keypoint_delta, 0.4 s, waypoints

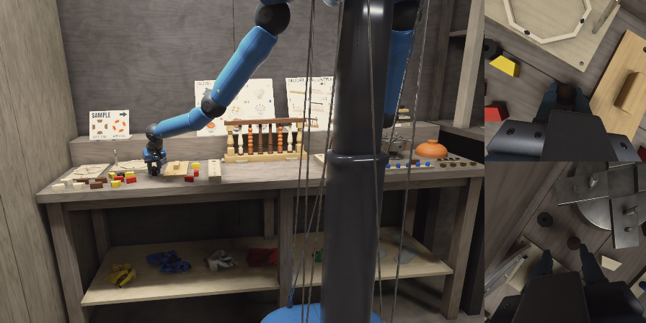R 644 392 1663, 20 94 27, 80 0 -60, 48. L -420 450 1474, -21 87 45, 90 0 43, 30. Base. Camera 478, -1 27 96, 100 3 0

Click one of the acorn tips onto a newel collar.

R521513497506499501503500497 L499500500475500487529500513 B500500500
